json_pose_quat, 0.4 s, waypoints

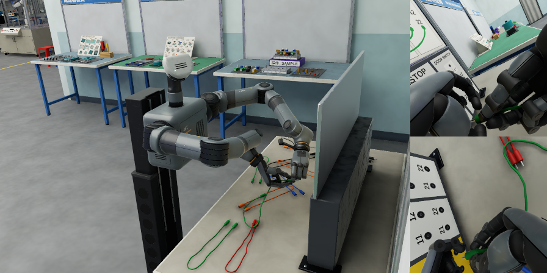R 534 45 147, 94 32 -11, 4 -42 -91, 0, tips 16 40 123, 25 62 126, 6 48 122, -14 43 56. L 561 40 139, 0 -36 -93, -32 88 -35, 11, tips 18 -26 108, 25 -63 108, 6 -44 65, -13 -42 58. Base. Camera 919 -1281 921, -46 80 -39, 88 47 -6
{"right": {"position": [0.534, 0.045, 0.147], "rotation": [0.451, -0.683, 0.297, -0.492], "gripper": 0.000, "thumb": [0.016, 0.040, 0.123], "index": [0.025, 0.062, 0.126], "middle": [0.006, 0.048, 0.122], "ring": [-0.014, 0.043, 0.056]}, "left": {"position": [0.561, 0.040, 0.139], "rotation": [0.027, 0.158, -0.970, 0.182], "gripper": 0.011, "thumb": [0.018, -0.026, 0.108], "index": [0.025, -0.063, 0.108], "middle": [0.006, -0.044, 0.065], "ring": [-0.013, -0.042, 0.058]}, "base": [0.000, 0.000, 0.000]}

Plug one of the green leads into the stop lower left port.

{"right": {"thumb": [0.019, 0.062, 0.113], "index": [0.024, 0.045, 0.120], "middle": [0.006, 0.042, 0.118], "ring": [-0.013, 0.042, 0.057]}, "left": {"position": [0.563, 0.041, 0.140], "gripper": 0.015, "thumb": [0.018, -0.025, 0.108], "index": [0.026, -0.068, 0.109], "middle": [0.006, -0.044, 0.073], "ring": [-0.013, -0.040, 0.065]}}
